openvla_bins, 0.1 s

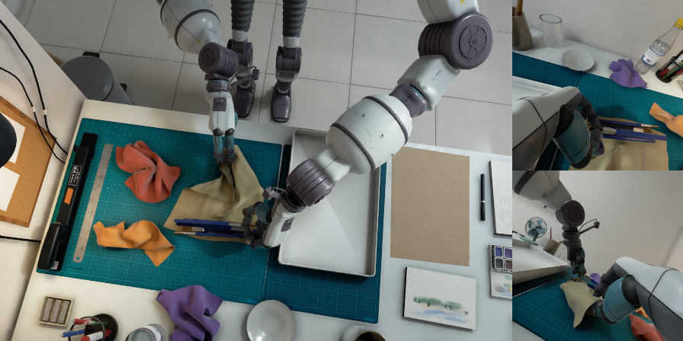R -77 -44 1043, 4 81 58, -6 58 -81, 0, tips 21 52 151, 30 69 154, 6 67 153. L -29 143 1005, -69 -1 73, -15 -98 -15, 0, tips 24 -47 133, 29 -66 135, 9 -56 79. Base. Camera 1038, 1 -29 -96

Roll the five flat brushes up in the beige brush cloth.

128 128 128 128 128 128 1 128 128 128 128 128 128 128 128 128 128 128 129 128 128 128 0 128 128 128 128 128 128 128 128 128 128 128 128
